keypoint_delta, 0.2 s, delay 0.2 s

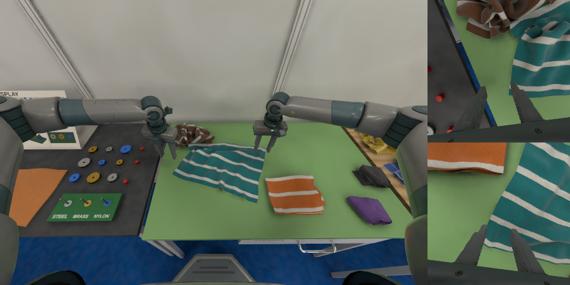R 234 594 486, 0 100 1, -100 0 4, 50. L -211 583 442, 0 100 1, 98 1 -20, 51. Base. Head 0 48. Camera 1467, 0 75 67, 100 0 0

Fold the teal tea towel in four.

R463503414499499492500499504 L522511471499501491503501506 B500500500
